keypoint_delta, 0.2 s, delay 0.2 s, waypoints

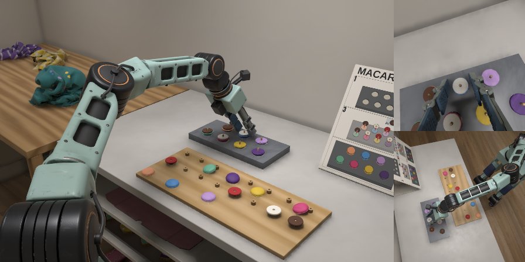R 129 571 1176, 39 84 38, 70 0 -72, 44. Camera 1421, -1 44 90, 100 3 0

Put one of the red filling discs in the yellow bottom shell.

R484476490501500501501500501
